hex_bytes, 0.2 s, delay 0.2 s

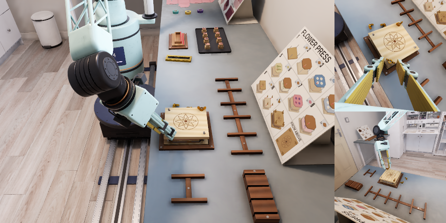R -37 598 599, 40 86 33, 75 -11 -65, 42. Base. Camera 674, -3 65 76, 100 4 0

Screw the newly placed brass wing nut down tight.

82780B81589E6A86E7C2A800800800
